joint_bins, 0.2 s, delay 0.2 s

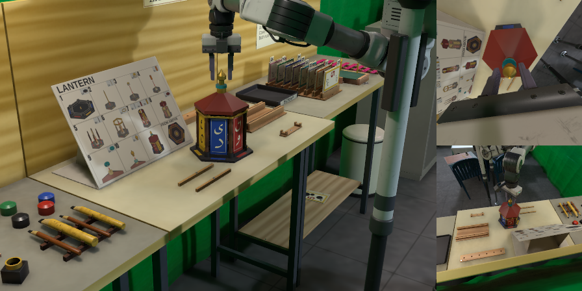R joints -85 111 89 98 -111 -88 -162, 661 284 244, 0 0 -100, -51 -86 0, 40. Torso joints 675. Base. Camera -686 1158 677, 78 -50 -38, -54 -84 0

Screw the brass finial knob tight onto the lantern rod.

128 128 128 127 128 128 129 0 128 128 128 128
